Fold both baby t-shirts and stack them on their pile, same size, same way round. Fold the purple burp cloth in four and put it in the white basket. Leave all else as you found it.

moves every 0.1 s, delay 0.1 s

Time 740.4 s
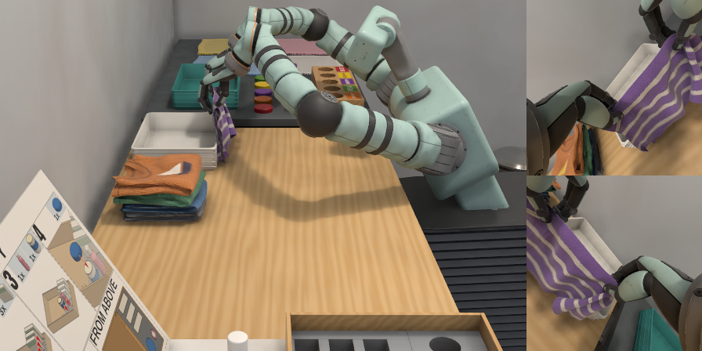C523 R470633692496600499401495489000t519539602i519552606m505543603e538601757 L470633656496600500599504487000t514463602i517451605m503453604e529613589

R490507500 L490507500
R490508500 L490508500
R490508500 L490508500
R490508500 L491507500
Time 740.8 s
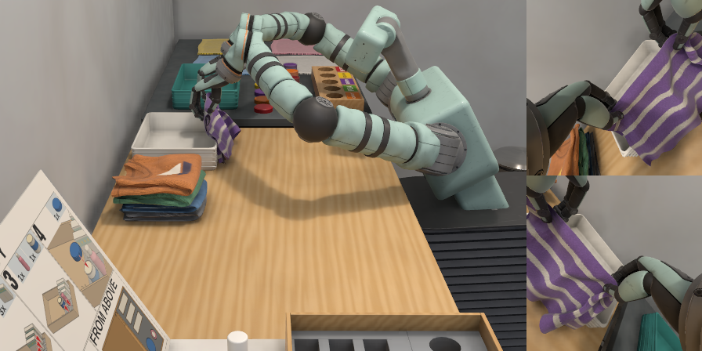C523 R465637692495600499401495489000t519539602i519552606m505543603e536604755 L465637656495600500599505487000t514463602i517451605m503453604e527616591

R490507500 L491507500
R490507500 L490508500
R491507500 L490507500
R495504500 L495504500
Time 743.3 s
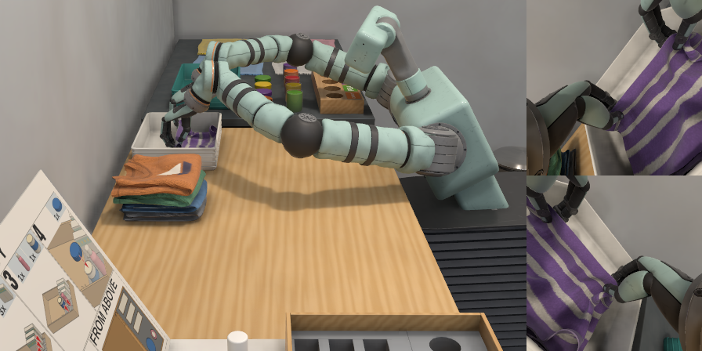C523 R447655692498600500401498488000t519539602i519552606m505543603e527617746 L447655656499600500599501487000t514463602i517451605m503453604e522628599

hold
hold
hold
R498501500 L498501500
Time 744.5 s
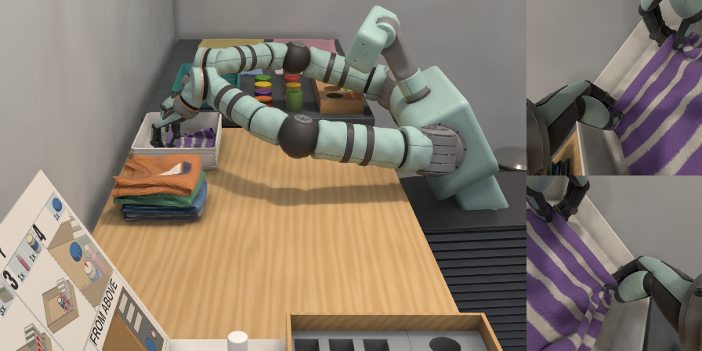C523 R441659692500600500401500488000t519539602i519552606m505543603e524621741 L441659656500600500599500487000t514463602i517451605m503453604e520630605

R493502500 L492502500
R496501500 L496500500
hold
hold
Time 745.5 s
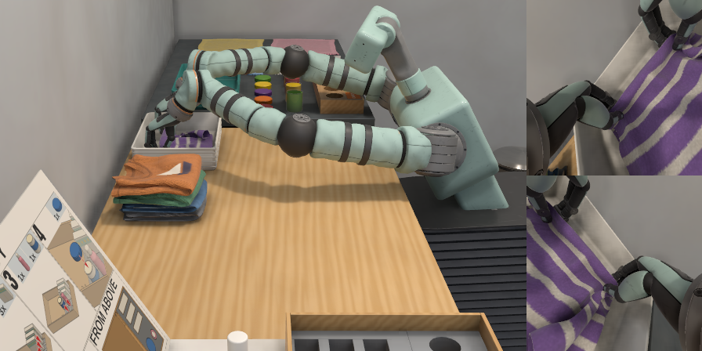C523 R438660692500600500401500489000t519539602i519552606m505543603e523623737 L438660656500600500599500487000t514463602i517451605m503453604e520631609

hold
hold
R502497500t498524486i498476489m499494497 L502497500t503476486i499522489m501509495
R501496500t496511495i498484494m499499499 L501496499t501488495i500513495m501504498
Rt495492501i499498498m499509501 L501496499t499506501i500499499m500496500
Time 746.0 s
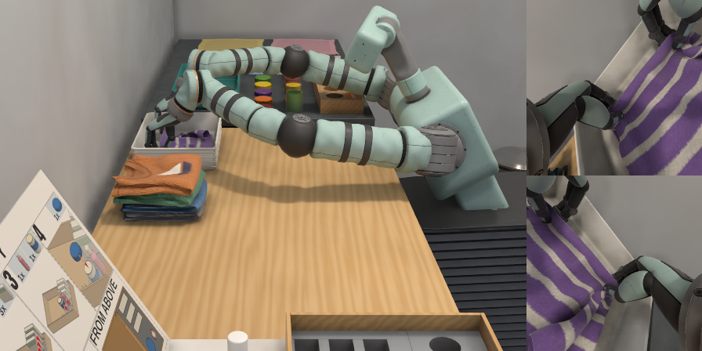C523 R438660692500600500401500488000t518539602i518552606m504543603e523623737 L438660656500600500599500487000t514463602i518451605m503453604e520631609

R501497500t495490502i501498499m500507502 L501496500t498509503i500498500m500497501
R501496501t494483502i501504499m500512502 L501496500t498517502i500492500m500491500
R501495500t496488502i500503501m500506502 L501496500t499510502i500496501m500496501
R502495500t499490501i500507501m500508501 L502495500t500509500i500493500m500493500
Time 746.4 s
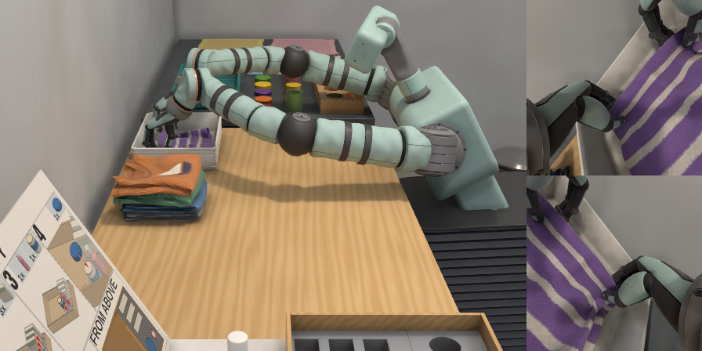C523 R437659693500600500401500489012t513527604i518552605m503553605e523623736 L437659656500600500599500487015t512474604i518447605m504446605e520631609

R502494500i500506500m500505500 L502494500
R502491500 L502492500
R503489500i500502500 L503489500
R503488501 L503488500
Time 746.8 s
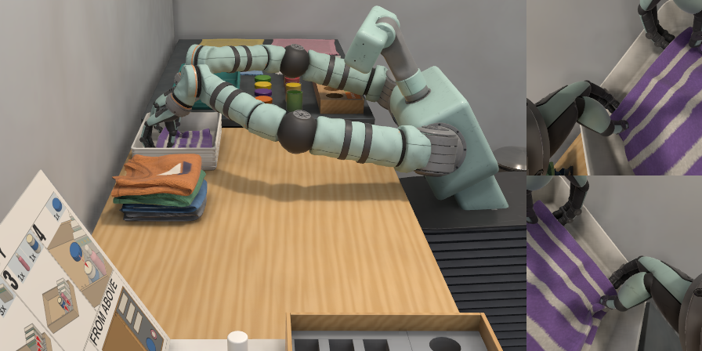C523 R437657692500600500401500488025t513521605i518558605m503559605e523622735 L437657656500600500599500487025t512480604i518442605m504442605e520629610

R503487501 L503487500
R503486500 L504486500
R504483500 L504483499
R504482500 L504481499
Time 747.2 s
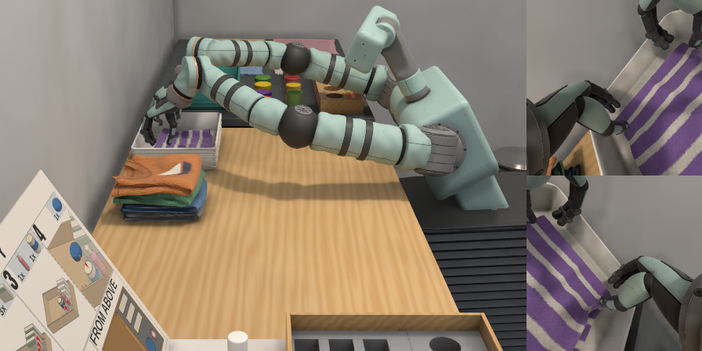C523 R437651693500600500401500489025t513520605i518558605m503559605e524620734 L437651656500600500599500487026t512480604i518441605m504441605e520627612

R505482500 L505481500
R508483500e502493495 L507483500
R510484500e503492499 L510484500
R512484500 L512485499
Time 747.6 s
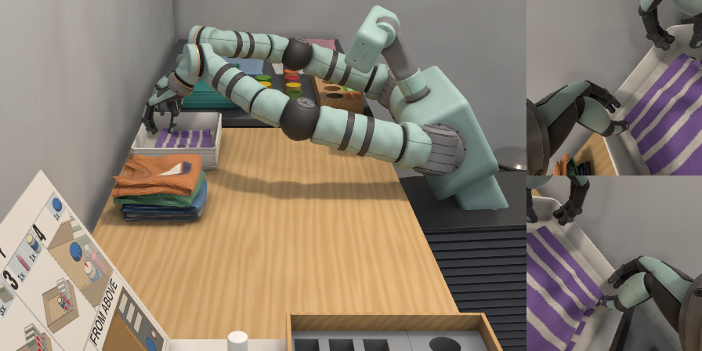C523 R439644692500600500401500489025t513520605i518558605m503559605e525616733 L439644656500600500599500487026t512480604i518441605m504441605e521623613

R511486501 L512486499
R507490500 L508490500
hold
hold
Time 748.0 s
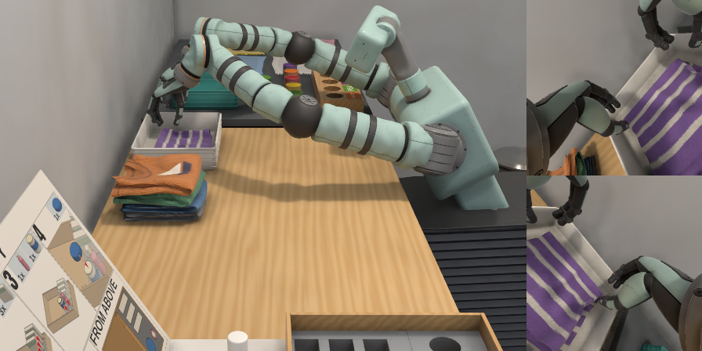C523 R442640692500600500401500488025t513520605i518558605m503559605e526613736 L442640656500600500599500487026t512480604i518441605m504441605e522621610

hold
R510493502t500498500i500502500m500502500 L509494498t500503500i500497500m500497500
R517488504t500492500i500508500m500507500 L517489496t500509500i500491500m500491500
R520486505t500487500i500513500m500513500 L520486495t500514500i500486500m500486500e503494486
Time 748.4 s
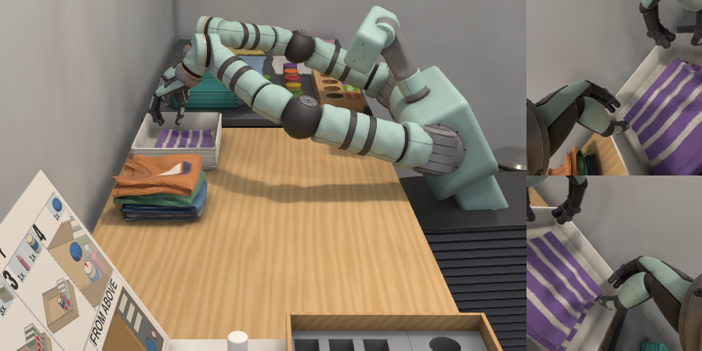C523 R444638693500600500401500489027t513519605i518559606m503560605e527612737 L444639655500600500599500487029t512481604i518440605m504440605e522621609

R520487505t500485500i500515500m500515500 L519486495t500514500i500486500m500486500e504492488
R519488504 L519487496
R518488505t500500499i500499500m500499500 L519489495t501500500i500501500m500501500
R521489507t500498500i500501500m500501500 L521489493t500503500i500498500m500498500
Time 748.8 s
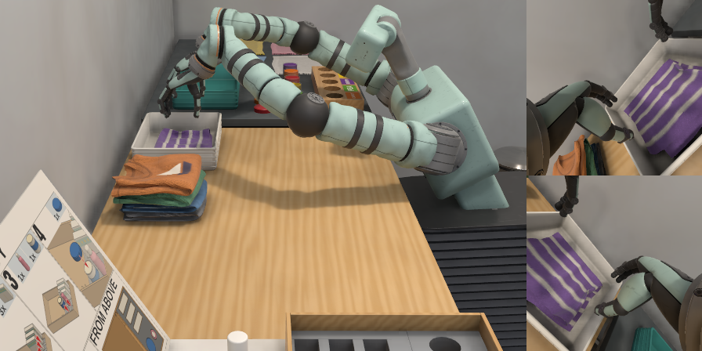C523 R452633695499600500401500489057t512505605i518575606m503575605e530608745 L452633653499600500599501487058t512495604i518425605m503425605e524617601

R525490508t500493500i500506500m500506500 L524489491t500508500i500493500m500493500
R526490509t500486500i500514500m500513500 L526490491t500514500i500486500m500486500
R526490510t500486498i500512499m500515499 L526491490t500513499i500488499m500486500
R526491510i500509498 L526491490500500499500i500492499
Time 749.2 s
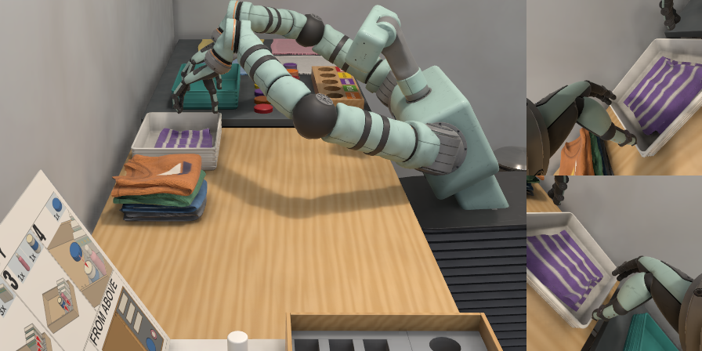C523 R462630698499600500401499489074t512496605i518583606m503582606e535604754 L462629649499600500599501487076t513505604i518416605m503417606e527615592

R524492508t500495499m500505500 L524492491t500504499
R515494505 L515494494
hold
hold
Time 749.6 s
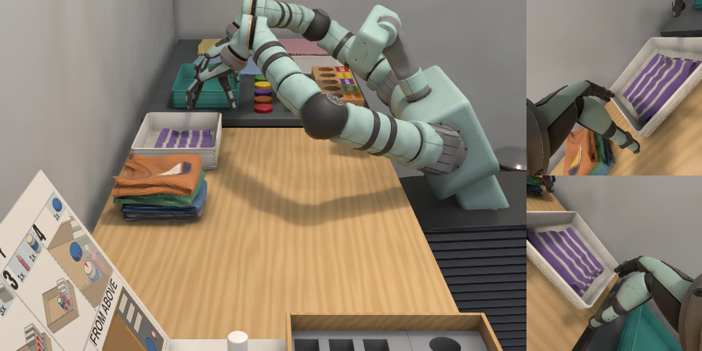C523 R470627701499600500401499489080t512489603i518589604m503590605e539602761 L470627646499600500599501487081t512511603i518412605m503410605e531613585

hold
hold
hold
L502498501
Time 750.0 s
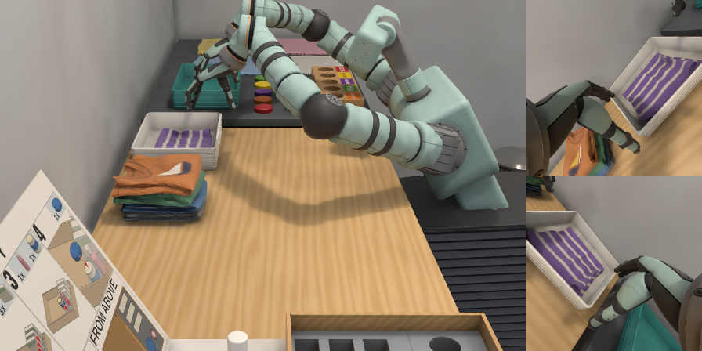C523 R470627701500600500401500489080t512489603i518589604m503589606e539602761 L470627646500600500599500487081t512511603i518412605m503410605e531613585

R501498499 L501497501
hold
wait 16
R502497500 L502497500
R503491500e500496498 L503492500e500496502
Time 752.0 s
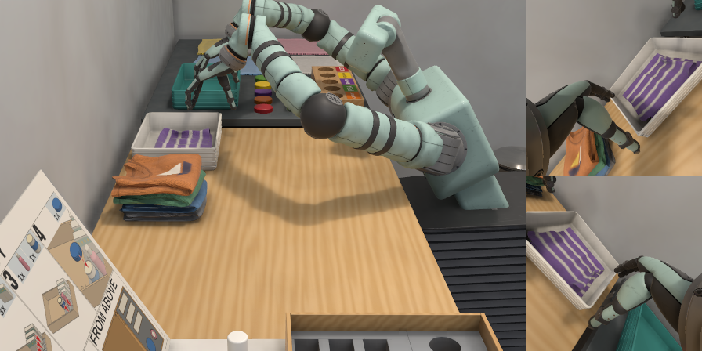C523 R470627701500600500401500489080t512489603i518589604m503589606e539602760 L470627646500600500599500487081t513511603i518412605m503410605e531612586

R504484500500500501500e501491497 L504484500500500501500e504488503
R505477500e503485496 L505477500e506481504
R504475500e503482494 L504475500e507478506
R502471500500500501500e504478492 L502471500500500501500e508473507
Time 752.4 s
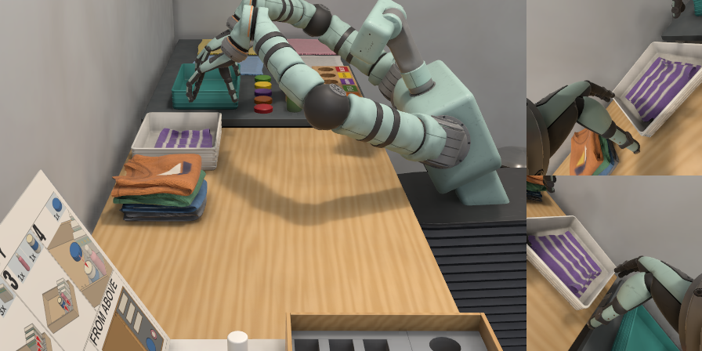C523 R471621701499600500401499489080t512489603i518589604m503589606e541597760 L471621646499600500599501487081t513511603i518412605m503410605e533606586

R501472500e503481492 L502472500e507476508
R501477500e502484492 L501477500e505480507
R500483501e502486494 L500482499e504484506
R501484500e502487495 L500483500e503484506
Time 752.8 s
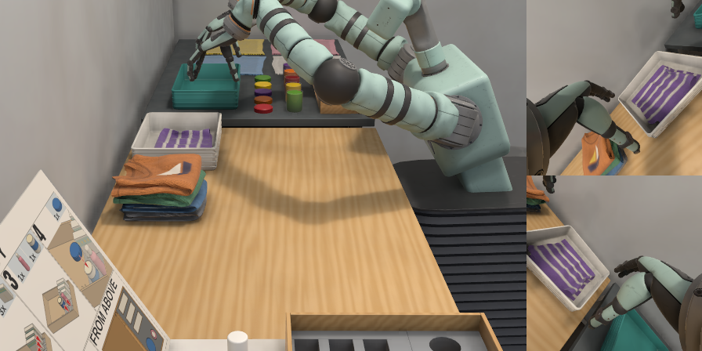C523 R472609701498600500401498489080t512489603i518589604m503589606e544587757 L471609646498600500599502487081t513511603i518412605m503410605e537595589

R501480500e502484493 L501481500e505482507
R502478500e503481492 L502478500e506480507
R502479500e503481491 L502479500e506480509
R501478500e502482490 L501478500e506480509
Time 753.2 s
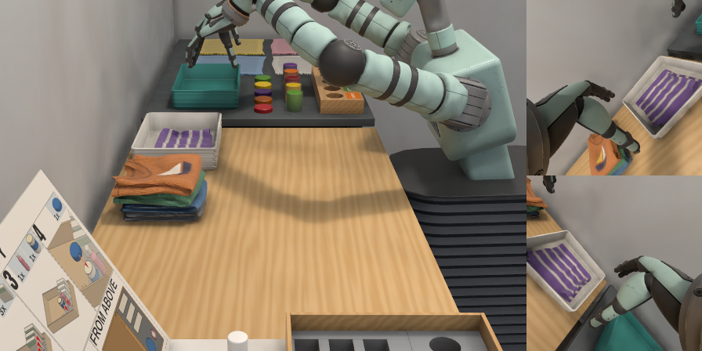C523 R471601701498600500401498488080t512489603i518589604m503589606e546579755 L471601647498600500599502487081t513511603i518412605m503410605e540586591

R500478499e503483490 L500478500e505480510
R499483500e502486491 L500483500e504484508
R500486500500500500500e501489492 L500486500e503487508
R500484500e502488492 L500483500500500500500e504485509
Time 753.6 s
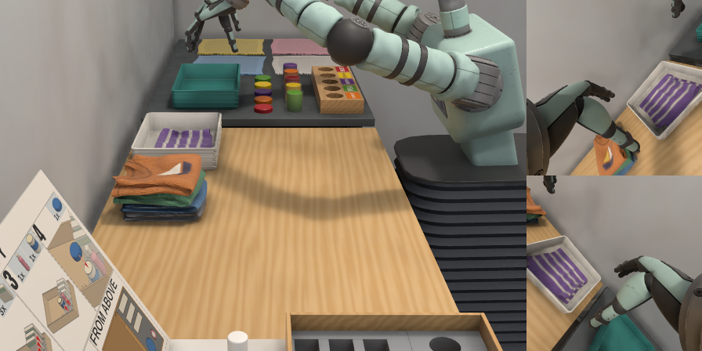C523 R471592701498600500401499488080t512489603i518589604m503589606e548571752 L471592647499600500599501487081t513511603i518412605m503410605e543576593

R501480500500500500500e502486490 L501481500e504483510
R502483500e501488490 L502483499500500500500e503486510
R501487500e501490490 L501486499e503488510
R499489500500500499500e501491490 L499489500500500499500e504488510
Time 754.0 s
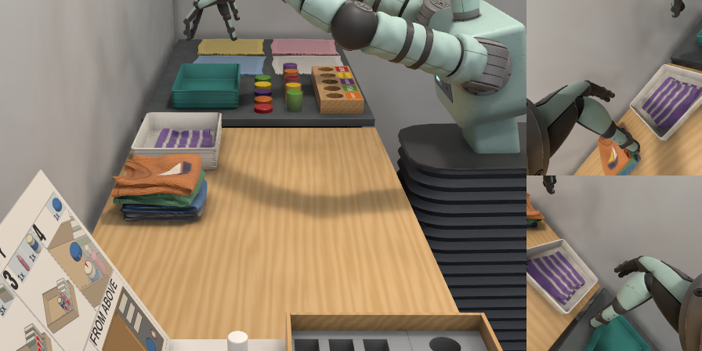C523 R471585701499600500401499489080t512489603i518589604m503589606e549565750 L471585646499600500599501487081t513511603i518412605m503410605e545569596

R499494500e499498491 L499495500e501495509
R500499500e496506494 L499499500e498503507
R500500500e498504497 L500500500
Re499500497
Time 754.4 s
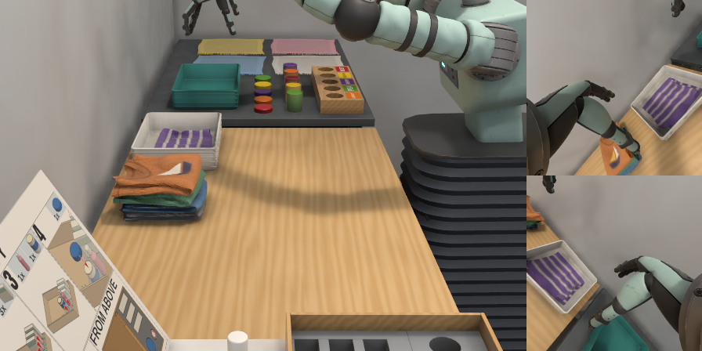C523 R470583701500600500401500489080t512489603i518589604m503589606e549563747 L470583646500600500599500487081t513511603i518412605m503410605e546566599

hold
hold
hold
B497500500
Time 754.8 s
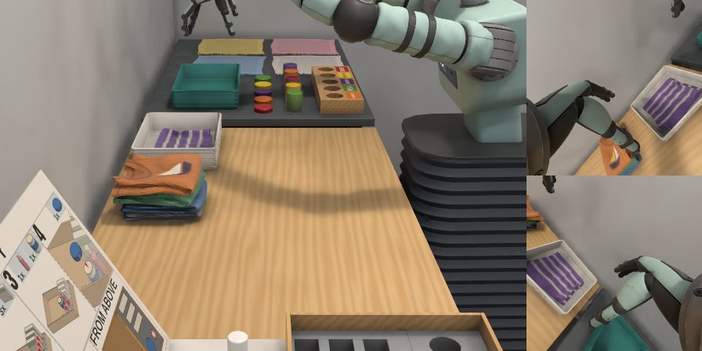C523 R470583701500600500401500489080t512489603i518589604m503589606e549563747 L470583646500600500599500487081t513511603i518412605m503410605e546567598

B487500500
B473500500
B459500500
B449500500
